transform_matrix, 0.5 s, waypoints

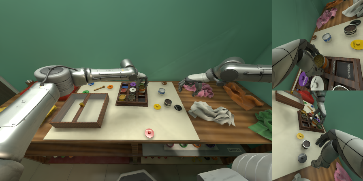R 505 -401 172, 0 0 -100, 76 65 0, 60, tips 12 13 134, 26 89 136, 7 89 135, -11 44 71. L 684 -148 100, 0 -1 -100, -45 89 0, 47, tips 13 -18 134, 26 -82 136, 7 -81 135, -11 -47 60. Base. Camera 138 -16 566, 74 -12 -67, -16 -99 0
right matrix: -0.646 0.763 -0.004 0.505 0.763 0.646 0.002 -0.401 0.004 -0.002 -1.000 0.172; gripper: 0.060; thumb: 0.012 0.013 0.134; index: 0.026 0.089 0.136; middle: 0.007 0.089 0.135; ring: -0.011 0.044 0.071
left matrix: -0.894 -0.449 -0.005 0.684 -0.449 0.894 -0.007 -0.148 0.008 -0.004 -1.000 0.100; gripper: 0.047; thumb: 0.013 -0.018 0.134; index: 0.026 -0.082 0.136; middle: 0.007 -0.081 0.135; ring: -0.011 -0.047 0.060
base: 0.000 0.000 0.000

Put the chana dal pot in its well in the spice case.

right matrix: -0.646 0.763 -0.003 0.505 0.763 0.646 0.002 -0.401 0.003 -0.001 -1.000 0.172; gripper: 0.061; index: 0.026 0.090 0.136
left matrix: -0.894 -0.449 0.000 0.685 -0.449 0.894 0.000 -0.148 0.000 -0.001 -1.000 0.070; gripper: 0.032; thumb: 0.013 -0.036 0.131; index: 0.025 -0.073 0.134; middle: 0.007 -0.073 0.133; ring: -0.011 -0.046 0.060
